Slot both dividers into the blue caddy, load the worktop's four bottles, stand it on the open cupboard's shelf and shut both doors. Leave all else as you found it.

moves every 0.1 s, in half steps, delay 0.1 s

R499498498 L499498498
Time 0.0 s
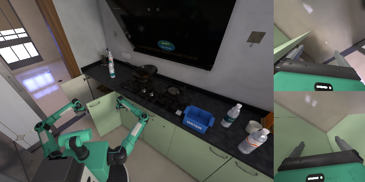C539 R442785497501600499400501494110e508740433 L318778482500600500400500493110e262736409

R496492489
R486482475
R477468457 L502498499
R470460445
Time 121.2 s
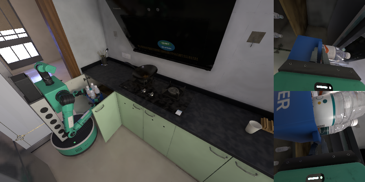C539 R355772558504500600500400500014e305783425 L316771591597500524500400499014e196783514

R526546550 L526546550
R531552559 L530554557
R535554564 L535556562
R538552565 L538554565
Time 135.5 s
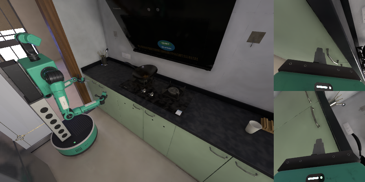C539 R382746554499513599529405512000e316722439 L301745622572546551567434466000e206721519

L490492485
hold
L498500501
R493498494502500499540 L497494497500500500540
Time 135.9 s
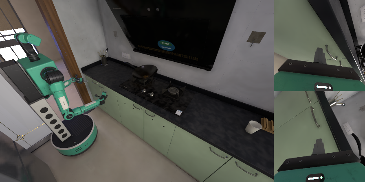C539 R382746554499513599529405512000e316722439 L300744620572546551567434466000e205721517

R467496465511498502540 L488472481494504500540
R443494441519498505540 L480450465489506500540
R452496452515498505539 L472438455485506501533
R480496482507500502500 L473440459485506501500
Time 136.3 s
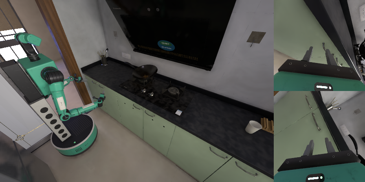C539 R375746547498505600531405505050e309721435 L297737615573549547566432468056e203720515

L486462475
L496486491
hold
hold
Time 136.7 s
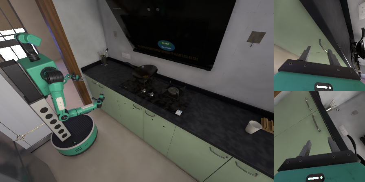C539 R374746546498503600531405503060e306721435 L295731611574552543566431470060e201719513

hold
hold
hold
hold
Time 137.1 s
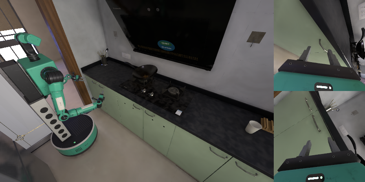C539 R374746546498503600531405503060e306721435 L295731611574552543566431470060e201719513

hold
hold
hold
hold
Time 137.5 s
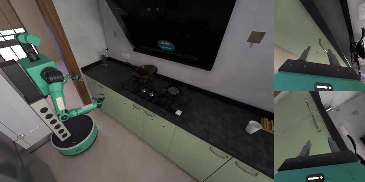C539 R374746546498503600531405503060e306721435 L295731611574552543566431470060e201719513

done
